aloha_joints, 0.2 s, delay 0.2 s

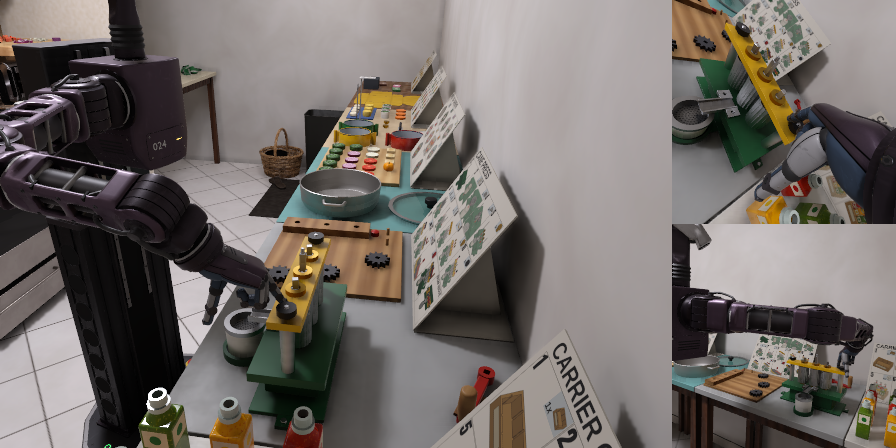R joints 89 67 -94 76 115 -56 -44, 539 -347 1010, -1 0 -100, 71 70 -1, 65, tips 13 -11 103, 18 97 101, 5 36 62, -8 34 55, -18 32 50. Torso joints 705. Base. Camera 862 -799 1408, -35 83 -43, 92 39 2
[1.556, 1.167, -1.645, 1.325, 2.015, -0.984, -0.765, 0.80, 0.013, -0.011, 0.103, 0.018, 0.097, 0.101, 0.005, 0.036, 0.062, -0.008, 0.034, 0.055, -0.018, 0.032, 0.050, 0.705, 0.000, 0.000, 0.000]

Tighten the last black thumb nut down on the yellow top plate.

[1.584, 1.127, -1.627, 1.289, 2.002, -1.017, -0.741, 0.75, 0.013, -0.011, 0.104, 0.011, 0.089, 0.104, 0.005, 0.037, 0.062, -0.008, 0.034, 0.055, -0.018, 0.033, 0.049, 0.705, 0.000, 0.000, -0.001]
